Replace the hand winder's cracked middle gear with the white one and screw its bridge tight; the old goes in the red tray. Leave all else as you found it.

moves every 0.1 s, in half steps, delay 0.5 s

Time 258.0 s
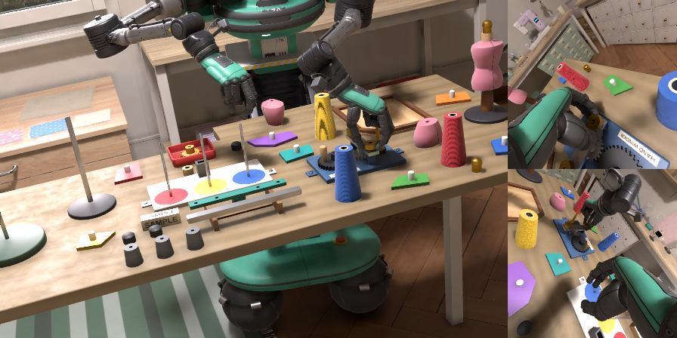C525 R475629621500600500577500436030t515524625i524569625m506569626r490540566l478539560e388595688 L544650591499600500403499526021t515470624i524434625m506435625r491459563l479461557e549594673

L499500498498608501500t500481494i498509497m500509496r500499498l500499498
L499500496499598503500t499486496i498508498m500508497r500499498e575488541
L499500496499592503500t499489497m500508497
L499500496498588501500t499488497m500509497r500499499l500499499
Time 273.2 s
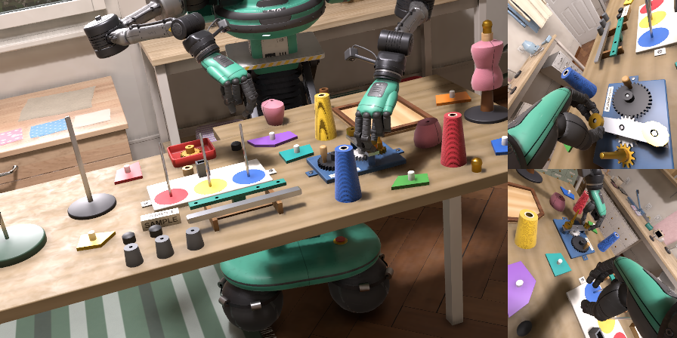C525 R475629621500600500577500436030t515524625i524569625m506569626r490540566l478539560e388595688 L546650590499600500562501579020t520470624i524432626m505437625r490459557l478459552e588597684

Lt506485496i499509498m500507498
L496502499500508500500t506484495i499510497m500508498
L495504498500522500500t506485496m500507498
L495504498502532499500t506488497i499508498m500505498
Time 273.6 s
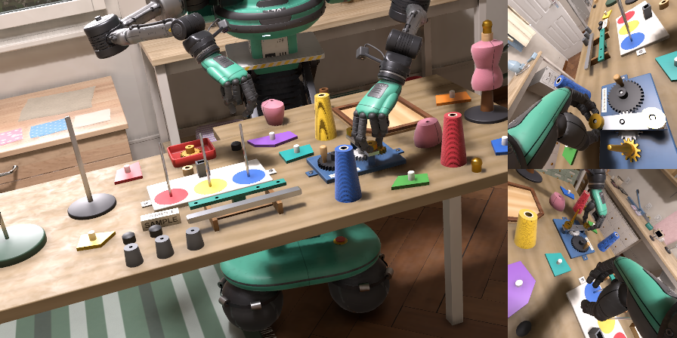C525 R475629621500600500577500436030t515524625i524569625m506569626r490540566l478539560e388595688 L545650590499600500576501565019t509470624i524434625m506436625r490457556l478458551e585598682

L494504496502536499500t505490498i499507499m500504499
L492504496500530500500t503491498m500503499
Lt501492498i499507498m501502499
Lt500493498i499506498m501500500
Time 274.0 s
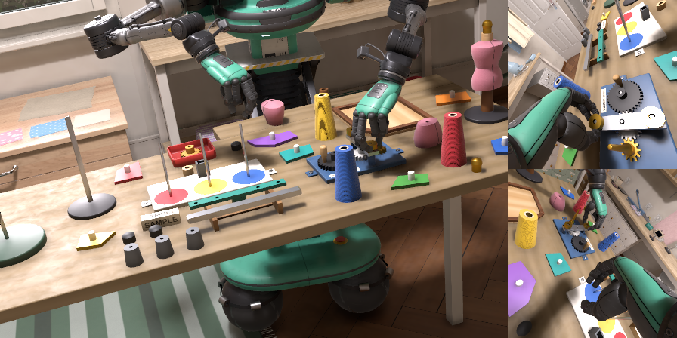C525 R475629621500600500577500436030t515524625i524569625m506569626r490540566l478539560e388595688 L545650590499600499577501563019t510469624i524434625m506437625r490457556l478458551e584598681

L495506498t500494499i499505499r500500501l501501501
Lt500495499i500504499m500499500r500501502l501501502
Lt500497500i500502500m500501500r500500501l500500501
Lt500499500i501500500m500501500r500500499l500499499
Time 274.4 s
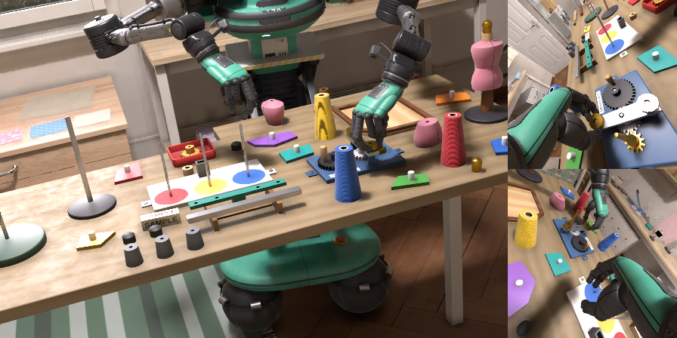C525 R475629621500600500577500436030t515524625i524569625m506569626r490540566l478539560e388595688 L545650590499600499589501545020t515471624i524433626m506438625r490457556l478458551e576597678

Lt501500500i500499500m500500499
Lt501501500i500498500m500499500l500500499
Lt501502500i500498500m500498500
Lt501503500i500497500m500497500
Lt501508499i500492499m500489499r500501503l501501503
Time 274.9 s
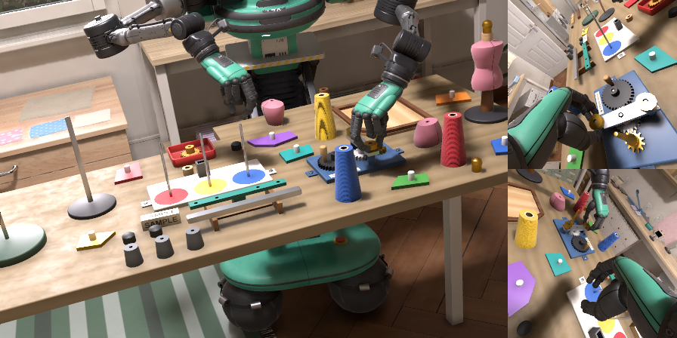C525 R475629621500600500577500436030t515524625i524569625m506569626r490540566l478539560e388595688 L545650590499600499590501543023t513472625i524433626m506436626r490458557l478459552e575597677

Lt501512499i500488499m500482499r500501504
L499504492t500516500i500484500m500480500r500501507l501502506
Lt500517500i500483500m500483500r500501505l500501504
Lt500515500i500486500m500488500r500500504l500500503
Li500493500m500493500r500500502l500500502
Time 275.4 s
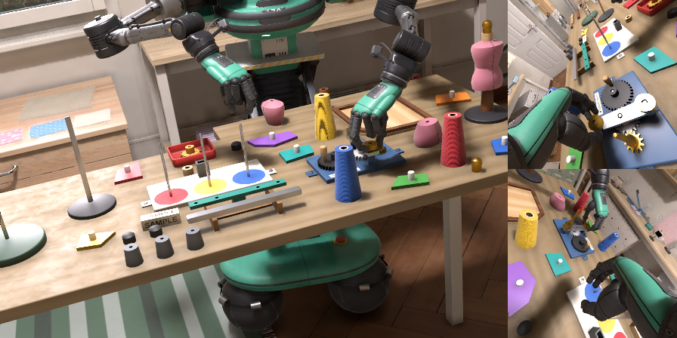C525 R475629621500600500577500436030t515524625i524569625m506569626r490540566l478539560e388595688 L545650590499600499590501543027t514475625i524430626m506434626r490458556l478458551e575597678

Lr500500502
Lt500502500
Lr500500502l501500501
L499502492r500501501
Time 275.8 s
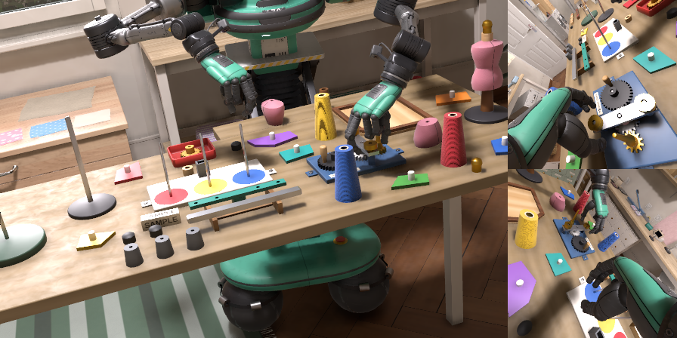C525 R475629621500600500577500436030t515524625i524569625m506569626r490540566l478539560e388595688 L545650591499600500590501543063t515491624i524413626m506413625r490459562l478460556e575597677

L499494492
L500480494l500501501
L498460494
L500438494e545472511
L506432500502498499500e556470518
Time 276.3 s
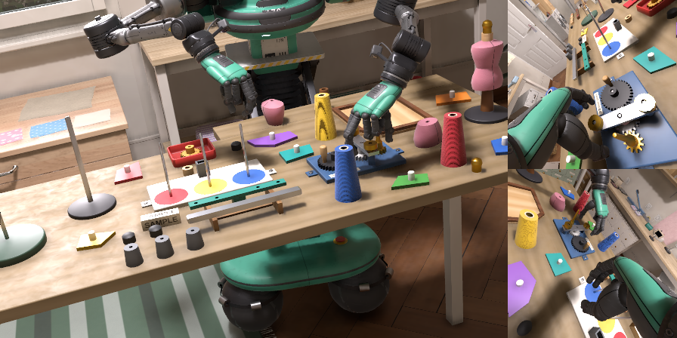C525 R475629621500600500577500436030t515524625i524569625m506569626r490540566l478539560e388595688 L545650591499600500590501543080t515501624i524406626m506406625r490459565l478460558e575597677

L519440510502494499500e572480529
L537450520502490499500e592490543
L553446529500486500500
L555452535500484500500
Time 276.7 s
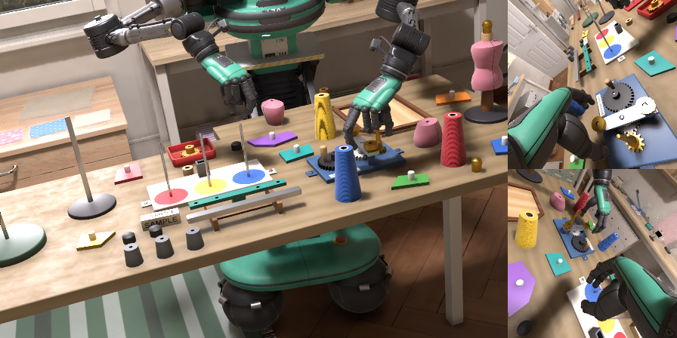C525 R475629621500600500577500436030t515524625i524569625m506569626r490540566l478539560e388595688 L545645591499600500590501543080t515501624i524406626m506406625r490460566l479461560e577595678

L547456530501484502500
L534468522503488501500
L522480513502494499500
L512490504502496499500
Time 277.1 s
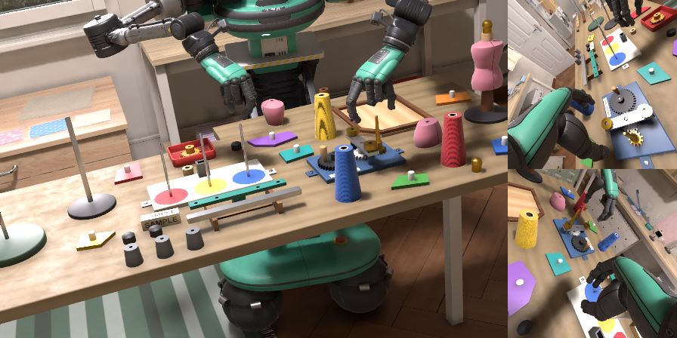C525 R474629621500600500577500436030t515524625i524569625m506569626r490540566l478539560e388595688 L549631594500600500588500547080t515501624i524406626m506406625r490460566l478461560e585589680

hold
hold
hold
hold
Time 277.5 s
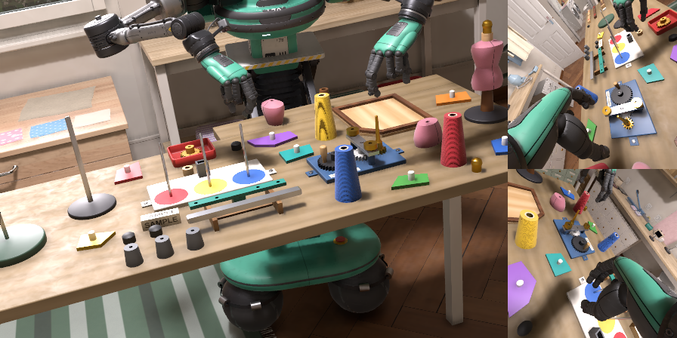C525 R475629621500600500577500436030t515524625i524569625m506569626r490540566l478539560e388595688 L560621601499600499582501557080t515501624i524406626m506406625r490460566l478461560e599587689

hold
hold
hold
hold
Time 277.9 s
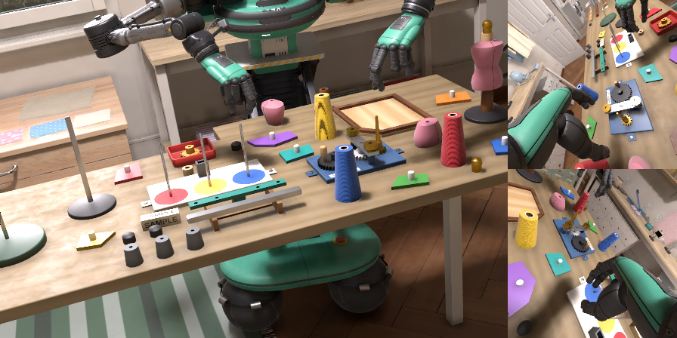C525 R475629621500600500577500436030t515524625i524569625m506569626r490540566l478539560e388595688 L562619602499600500581500558080t515501624i524406626m506406625r490460566l478461560e600586690

hold
hold
hold
hold
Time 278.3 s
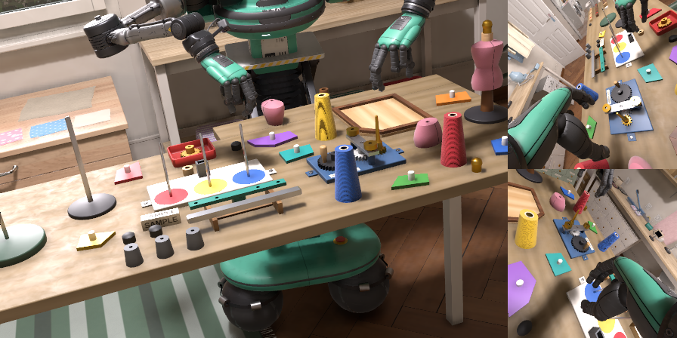C525 R475629621500600500577500436030t515524625i524569625m506569626r490540566l478539560e388595688 L562619602499600500581500558080t515501624i524406626m506406625r490460566l478461560e600586690

hold
hold
hold
hold
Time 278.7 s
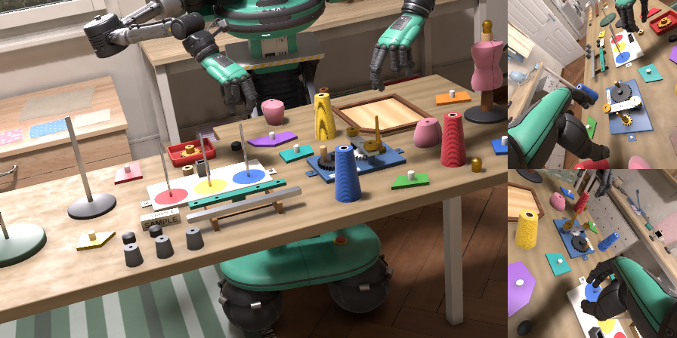C525 R475629621500600500577500436030t515524625i524569625m506569626r490540566l478539560e388595688 L562619602499600500581500558080t515501624i524406626m506406625r490460566l478461560e600586690

done
